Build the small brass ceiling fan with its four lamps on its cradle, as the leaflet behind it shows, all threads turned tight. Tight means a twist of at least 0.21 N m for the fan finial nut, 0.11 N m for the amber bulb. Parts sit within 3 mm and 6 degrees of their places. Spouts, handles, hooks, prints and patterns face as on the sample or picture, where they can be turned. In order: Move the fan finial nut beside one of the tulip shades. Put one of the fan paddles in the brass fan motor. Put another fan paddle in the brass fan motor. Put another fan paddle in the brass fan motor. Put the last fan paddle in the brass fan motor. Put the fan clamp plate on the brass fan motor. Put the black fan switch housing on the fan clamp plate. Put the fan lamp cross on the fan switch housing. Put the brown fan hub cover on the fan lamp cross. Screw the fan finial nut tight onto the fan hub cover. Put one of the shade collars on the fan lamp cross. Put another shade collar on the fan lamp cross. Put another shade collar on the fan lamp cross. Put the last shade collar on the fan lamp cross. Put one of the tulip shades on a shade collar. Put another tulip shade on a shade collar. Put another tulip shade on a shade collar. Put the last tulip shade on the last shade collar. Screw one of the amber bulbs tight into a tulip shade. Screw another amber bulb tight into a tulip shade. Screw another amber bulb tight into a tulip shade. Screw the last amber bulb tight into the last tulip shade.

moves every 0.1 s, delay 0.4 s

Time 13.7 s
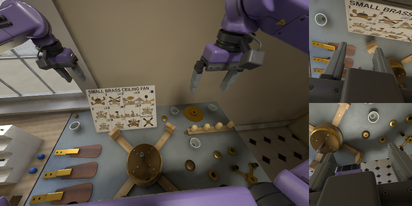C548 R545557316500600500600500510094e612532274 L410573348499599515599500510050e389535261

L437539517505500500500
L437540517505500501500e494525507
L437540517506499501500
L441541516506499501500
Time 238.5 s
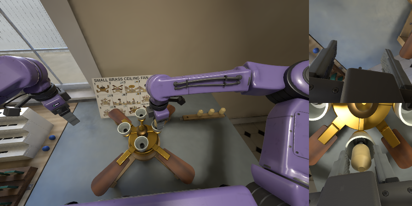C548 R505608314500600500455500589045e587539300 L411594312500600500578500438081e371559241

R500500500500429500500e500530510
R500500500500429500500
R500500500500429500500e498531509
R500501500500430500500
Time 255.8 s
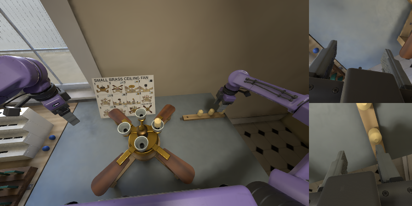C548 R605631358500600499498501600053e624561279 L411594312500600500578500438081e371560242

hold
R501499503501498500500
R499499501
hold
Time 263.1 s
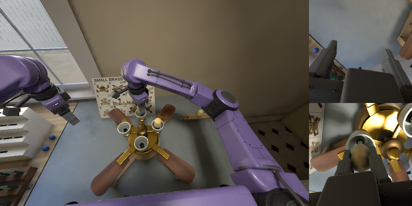C548 R483605332499600500558501418031e562574315 L411594312500600500578500438081e371559242

hold
hold
R499502499500524500500
R499501499500549500500e505480499
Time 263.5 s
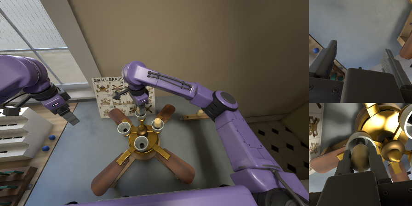C548 R483607332500600500558501418031e562575314 L411594312500600500578500438081e371559241

R499501499500568500500e506473498
R499500499499572500500
R499500499499573500500e505471496
R499500500500573500500
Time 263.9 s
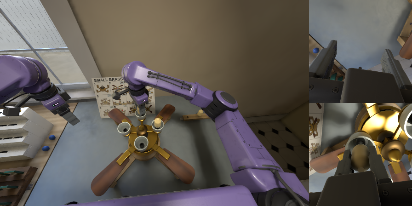C548 R483607332500600500553501415031e562574315 L411594312500600500578500438081e371559242

R499500500500573500500e501474495
R499500500500573500500
R499500500499573500500
R500500500500573500500e498471491
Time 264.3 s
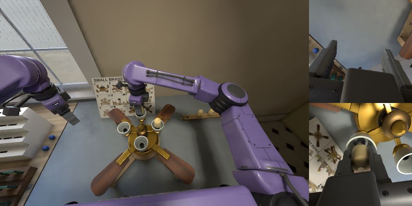C548 R483607332500600500472500404031e564564314 L411594312500600500578500438081e371559242

R500500500500572500500
R500500500500572500500
R500500500500572500500e494473488
R500500500500573500500
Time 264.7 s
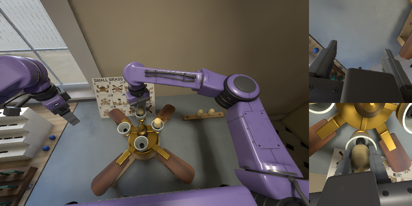C548 R483608332500600500408500462031e564555312 L411594312500600500578500438081e371559242

R500500500500573501500
R500500500500572501500e490474485
R500500500500572500500
R500500500500572500500
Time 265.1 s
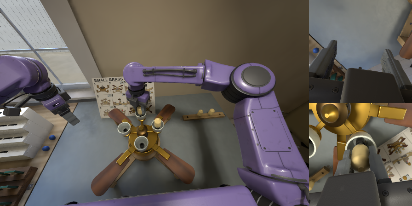C548 R483608332500600500412500547031e563544308 L411594312500600500578500438081e371559242

R500500500500572500500e485476481
R500500499500572500500
R500500499500572500500
R500500499500573500500e480480477
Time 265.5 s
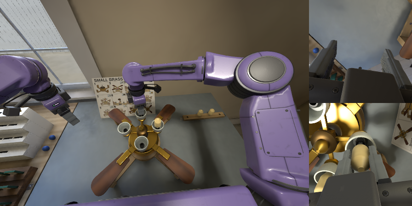C548 R483608332500600500481500598031e560535302 L411594312500600500578500438081e371559242

R500500499500573500500
R500500499500573500500
R500500499500572500500e476486476
R500500499500572500500
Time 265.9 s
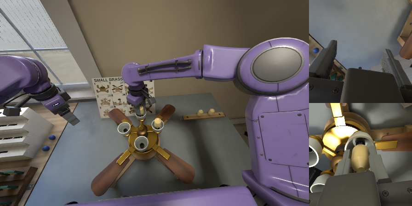C548 R483608332500600500555500584031e554527295 L411594312500600500578500438081e371559242

R500500499500572500500e481492482
R500500499500572500500e487495488
R500500499500572500500e495498495
R500500499500568500500e494499494
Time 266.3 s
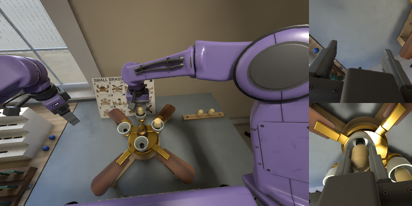C548 R483608332500600500600500499031e546520286 L411594312500600500578500438081e371559241

R500500499500548500500
hold
R500500499500507500500
hold
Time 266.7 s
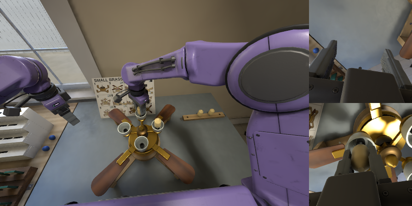C548 R483608332500600500563500422031e541519281 L411594312500600500578500438081e371559242

hold
R499500499500497500514
R499501499500491500500
R500500499500471500500
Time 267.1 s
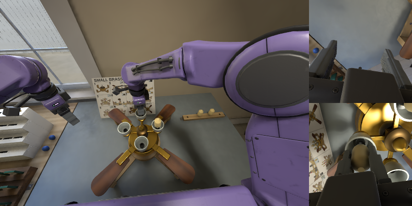C548 R483608332500600500525500403031e539518279 L412594312500600500578500438081e371559242

R501500500500450500500e519506519
R501500500500435500500
R501500501500430500500
R501500501500430500500e524514525
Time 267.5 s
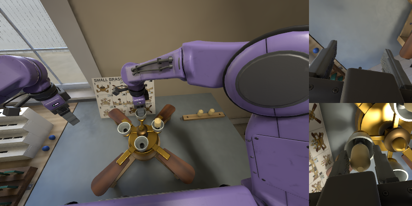C548 R483608332500600500528500404045e539518280 L412594312500600500578500438081e371559242

R500500500500430500500
R500500500500430500500e523519525
R500500500500430500500
R501500500500430500500e519522522
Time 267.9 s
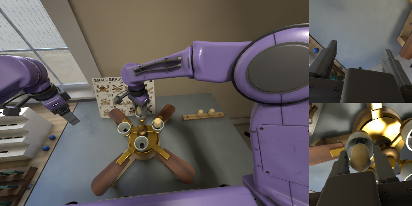C548 R483608331500600500582500443045e546521286 L411594312500600500578500438081e371559241

R500500500500429500500
R500500500500429500500e516525520
R500500501500429500500
R500500501500430500500e513527518
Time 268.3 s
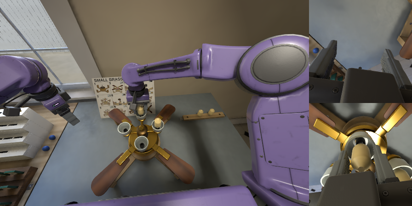C548 R483608332500600500597500525045e554527295 L412594312500600500578500438081e371559242

R500500500500430500500
R500500500500430500500e510528515
R500500500501430500500
R500500500501430500500e507529513
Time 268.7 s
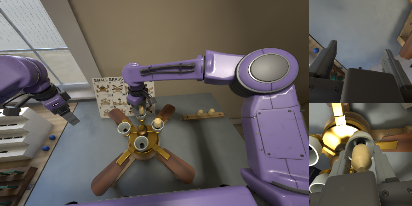C548 R483608332500600500552500585045e560535302 L411594312500600500578500438081e371559242

R500500500500429500500
R500501499500429500500e504529511
R500501500500430500500
R500500500501430500500e502528508
